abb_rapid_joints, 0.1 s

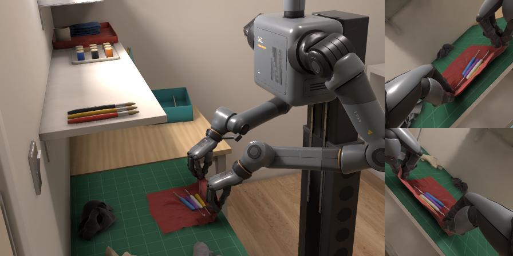R joints -39 8 -36 124 -22 -44 15, 348 -98 842, 11 4 -99, 97 23 11, 0, tips 16 39 124, 24 49 125, 6 49 126, -13 47 121. L joints -24 32 -47 121 -29 -46 50, 355 92 835, 13 -4 -99, -96 23 -14, 0, tips 14 -39 124, 24 -49 124, 6 -48 125, -13 -48 121. Torso joints 757. Base. Camera 732 1206 1581, -25 -89 -38, -95 29 -6
T_ROB_R: MoveAbsJ [-39.1,8.2,-36.2,123.8,-21.6,-44.0,14.6], vmax, fine, tool0;
T_ROB_R: g_MoveTo 0.0;
T_ROB_R: Set_thumb [15.9,39.0,123.9];
T_ROB_R: Set_index [23.7,49.5,124.6];
T_ROB_R: Set_middle [5.6,49.4,125.6];
T_ROB_R: Set_ring [-12.6,47.2,121.4];
T_ROB_L: MoveAbsJ [-23.7,32.2,-47.4,120.8,-29.3,-46.3,50.3], vmax, fine, tool0;
T_ROB_L: g_MoveTo 0.0;
T_ROB_L: Set_thumb [13.9,-38.6,124.3];
T_ROB_L: Set_index [23.6,-48.6,124.3];
T_ROB_L: Set_middle [5.6,-48.2,125.3];
T_ROB_L: Set_ring [-12.6,-47.9,121.3];
Set_torso [757.0];
Set_base [0.0,0.0,0.0];

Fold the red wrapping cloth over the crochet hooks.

T_ROB_R: MoveAbsJ [-35.4,9.4,-36.3,123.3,-20.5,-49.0,16.7], vmax, fine, tool0;
T_ROB_R: g_MoveTo 0.2;
T_ROB_R: Set_thumb [19.5,61.2,115.5];
T_ROB_R: Set_index [22.7,36.7,119.6];
T_ROB_R: Set_middle [5.6,41.2,121.5];
T_ROB_R: Set_ring [-13.1,47.1,121.4];
T_ROB_L: MoveAbsJ [-20.9,32.3,-47.7,121.1,-24.6,-49.9,48.3], vmax, fine, tool0;
T_ROB_L: Set_thumb [19.3,-62.7,115.0];
T_ROB_L: Set_index [22.9,-36.1,119.3];
T_ROB_L: Set_middle [5.6,-41.4,121.6];
T_ROB_L: Set_ring [-12.2,-48.7,121.3];
